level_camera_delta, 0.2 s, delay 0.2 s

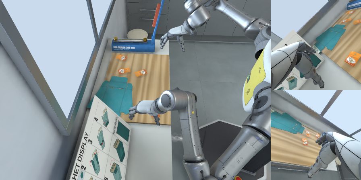R 192 702 904, 0 100 0, -92 0 39, 104, tips 9 -10 133, 25 112 135, 7 113 135, -11 113 131. L 28 771 487, 0 100 0, 92 0 -39, 104, tips 9 10 133, 25 -112 135, 6 -113 135, -11 -113 131. Base. Camera 932, -2 76 65, 100 3 0

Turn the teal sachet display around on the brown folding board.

R500500500 L500500500 B500500512
